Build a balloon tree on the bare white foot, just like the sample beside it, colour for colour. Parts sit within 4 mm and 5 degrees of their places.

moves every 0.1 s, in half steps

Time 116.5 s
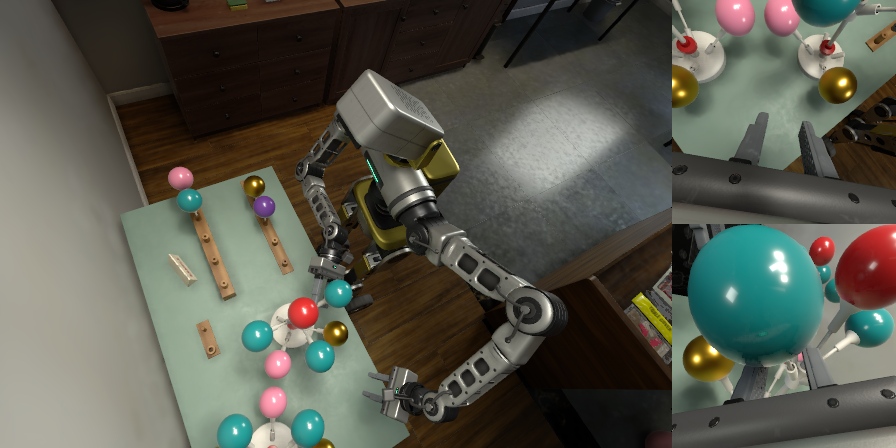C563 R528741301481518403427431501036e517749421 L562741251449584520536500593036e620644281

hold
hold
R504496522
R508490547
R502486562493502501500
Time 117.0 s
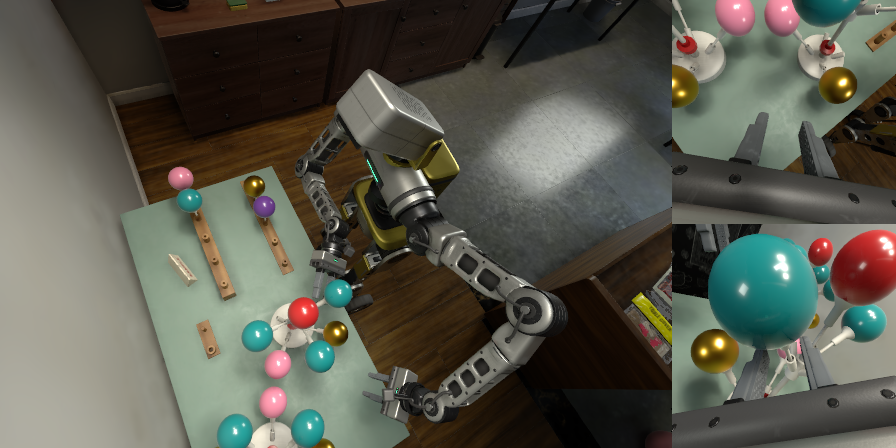C563 R529739307481518403427431502036e517749425 L562741251449584520536500593036e620644281

R492484568487502503500 L500500500
R477484576484502501500e497508589
R464486585482502500500
R456490590483502498500
R455494594487500495500
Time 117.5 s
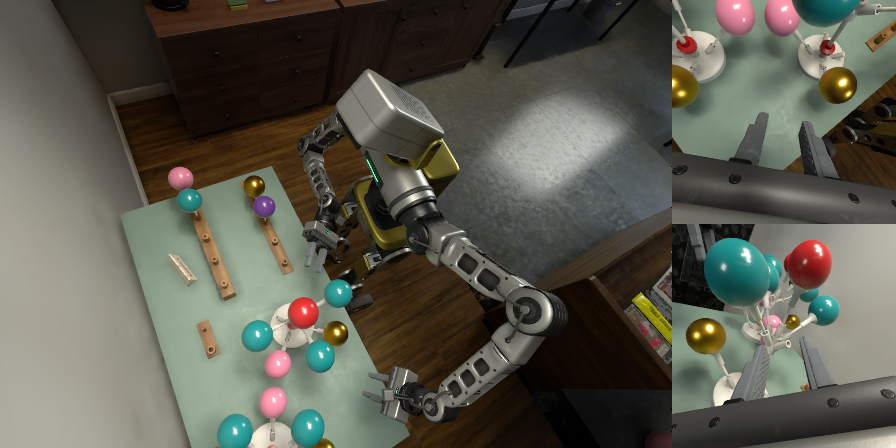C563 R521736330479504402427433513036e518751449 L562741251449584520536500593036e620644281

R454498595489500495500
R454504595492502494500
R458508595496504491500
R460512596499504488500
R460516596503506486500
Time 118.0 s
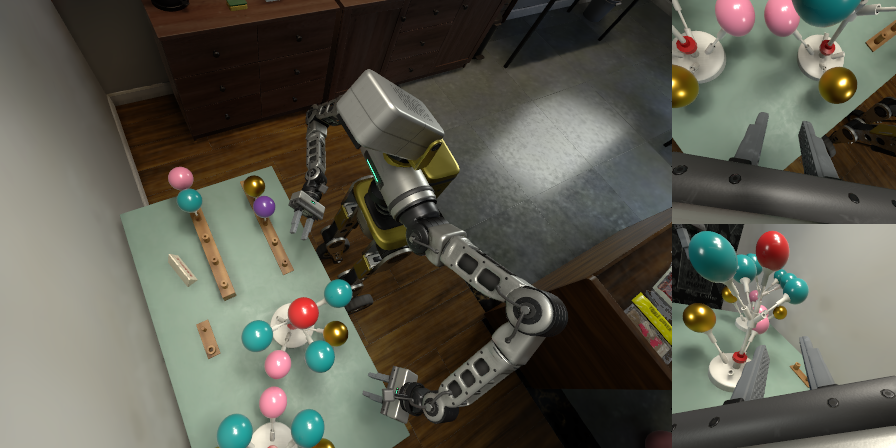C563 R509738356478502403422440517036e524743479 L562741251449584520536500593036e620644281

R459520598504508484500
R460524596506512483500
R462528597509514482500
R463530598511518479500
R463534600512520477500
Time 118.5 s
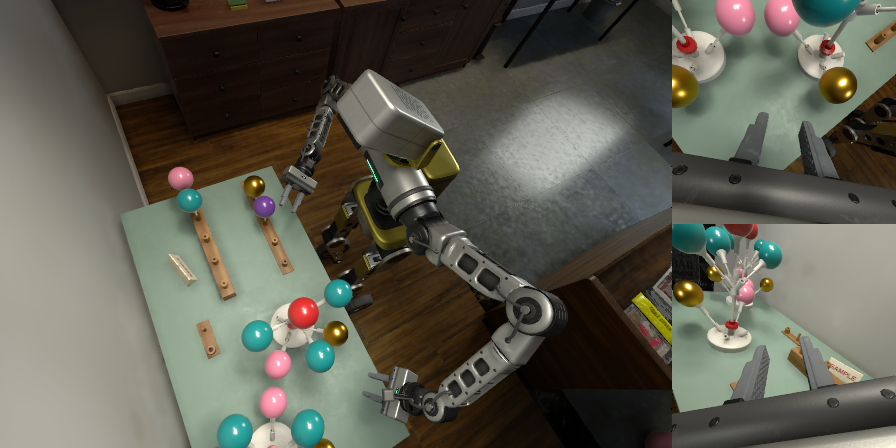C563 R499745382468515407415452522036e536727500 L562741251449584520536500593036e620644281

R464536596512524477500
R466538593510526476500
R468540589510528476500
R470542586507530477500
R473544578507532477500
